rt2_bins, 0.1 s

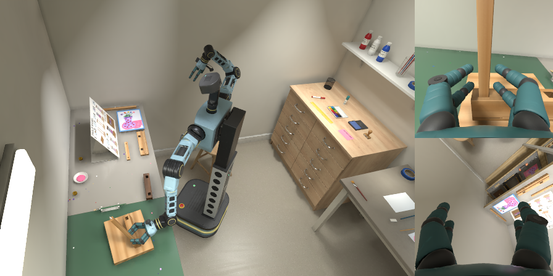R 321 -334 485, 35 0 -94, 0 100 0, 112, tips 19 -66 131, 19 66 131, -19 66 131, -19 -66 131. L 120 781 132, 61 75 -26, 77 -63 1, 35, tips 19 26 131, 19 -26 131, -19 -26 131, -19 26 131. Base. Camera -370 1294 1589, 22 -68 -70, -90 -41 12

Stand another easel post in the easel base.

0 128 128 128 128 128 128 0 128 128 128 128 128 128 128 128 128 128 128 128 121 120 130 128 128 128 172 128 128 128 128 128 128 128 128 128 128 128 128 128 128 128
